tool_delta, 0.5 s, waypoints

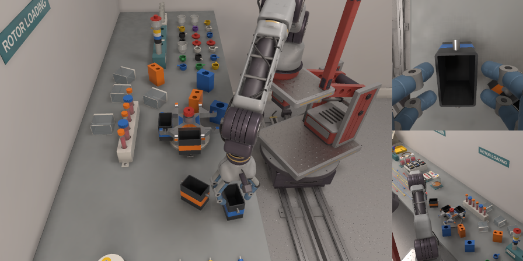R 104 704 506, 0 100 0, -97 1 -22, 52, tips 19 -34 147, 18 34 147, -18 35 147, -18 -34 146. Base. Camera 785, 0 68 73, 100 0 0

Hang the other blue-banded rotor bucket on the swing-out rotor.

R500500509500501501496t500502500i500497500m500495500r500503500
